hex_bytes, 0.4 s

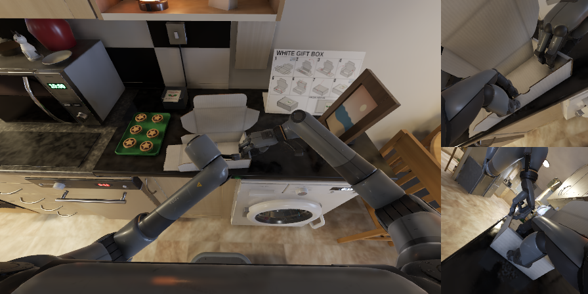R 114 555 394, -39 92 3, -92 -38 -12, 18, tips 18 34 123, 25 68 124, 6 69 124, -14 46 62. L -27 537 339, 6 100 -8, 6 -8 -99, 0, tips 17 -42 122, 24 -56 124, 6 -56 123, -14 -43 57. Base. Head 1 52. Camera 590, 0 79 61, 100 0 0

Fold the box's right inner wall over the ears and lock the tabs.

7A280C7D39F66357CAF7C7F880D7FC8037EC7FD8007F07FF8037E17F3800800800800800800FFF800800800800800800800800800800800800800800800800800
